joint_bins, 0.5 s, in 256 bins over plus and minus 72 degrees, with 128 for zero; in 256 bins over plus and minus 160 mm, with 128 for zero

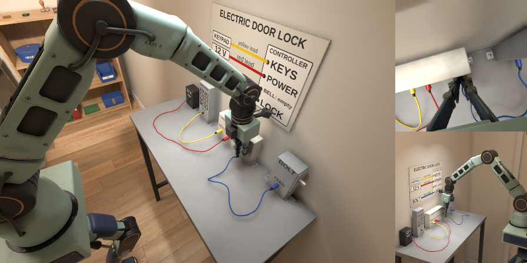R joints 3 39 2 92 0 40 -5, 617 -7 62, 17 2 -99, 7 -100 -1, 11. Torso joints 353. Base. Camera 261 -351 615, 34 64 -69, 89 -46 0

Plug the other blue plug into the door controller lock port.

128 131 128 123 128 131 128 0 128 128 128 128
